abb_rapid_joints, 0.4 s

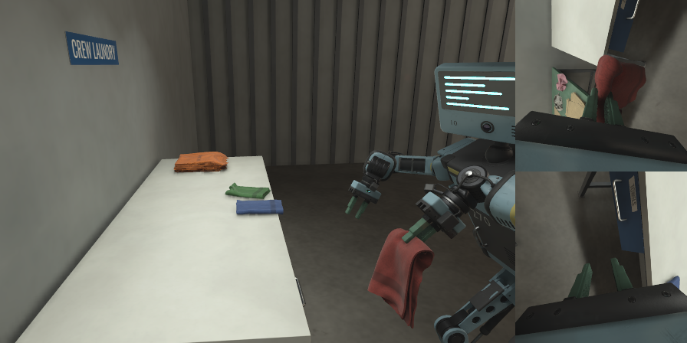R joints 96 64 -61 132 65 -83 -29, 485 -260 911, 46 11 -88, 89 1 47, 36. L joints 145 59 -93 134 68 -82 -13, 504 231 1054, 71 0 -71, -71 1 -71, 13. Torso joints 358. Base. Camera 923 1000 1489, -4 -95 -29, -100 5 -2
T_ROB_R: MoveAbsJ [96.0,64.4,-60.7,131.6,65.1,-83.5,-28.8], vmax, fine, tool0;
T_ROB_R: g_MoveTo 35.5;
T_ROB_L: MoveAbsJ [145.2,58.8,-93.5,134.0,67.6,-82.5,-13.4], vmax, fine, tool0;
T_ROB_L: g_MoveTo 12.6;
Set_torso [357.6];
Set_base [0.0,0.0,0.0];

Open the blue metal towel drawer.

T_ROB_L: MoveAbsJ [145.2,58.8,-93.5,134.1,67.5,-82.4,-13.5], vmax, fine, tool0;
T_ROB_L: g_MoveTo 7.3;
Set_base [0.2,-0.2,0.0];
